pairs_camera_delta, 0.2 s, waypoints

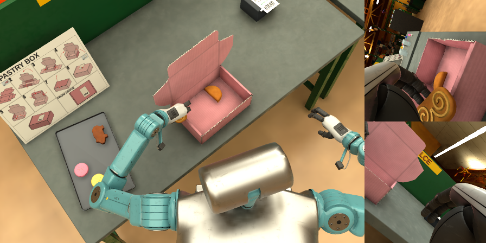R 490 9 1493, -27 -9 96, -50 -84 -22, 60, tips 15 9 124, 21 84 125, 5 84 125. L -17 -34 1553, 0 -6 100, -86 51 3, 47, tips 15 -15 124, 21 -77 125, 4 -78 125. Base. Camera 1527, -6 -40 -91

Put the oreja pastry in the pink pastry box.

R: position x=+0 y=+0 z=+0 rotation rx=+0.0 ry=-0.1 rz=+0.0 grip=+1 thumb thumb_x=+0 thumb_y=+0 thumb_z=+0 index index_x=+0 index_y=+0 index_z=+0 middle middle_x=+0 middle_y=+0 middle_z=+0 | L: position x=+40 y=-33 z=+10 rotation rx=-6.8 ry=-0.7 rz=-3.6 grip=-15 thumb thumb_x=+1 thumb_y=-13 thumb_z=-1 index index_x=+0 index_y=+8 index_z=-1 middle middle_x=+0 middle_y=+5 middle_z=-1 | base forward=+0 left=+0 turn_left=+0.0
